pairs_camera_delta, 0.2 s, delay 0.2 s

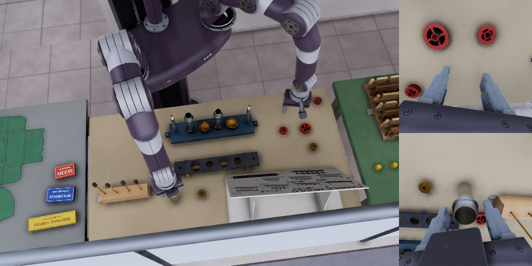R -101 201 1279, 5 39 92, -93 35 -10, 61. L 372 -92 1447, 5 40 92, -99 -11 10, 54. Base. Camera 2162, -5 -40 -91

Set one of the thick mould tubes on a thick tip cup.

R: position x=+0 y=+0 z=+0 rotation rx=-0.1 ry=+0.0 rz=+0.0 grip=-40 | L: position x=+0 y=+0 z=+0 | base forward=+0 left=+0 turn_left=+0.0
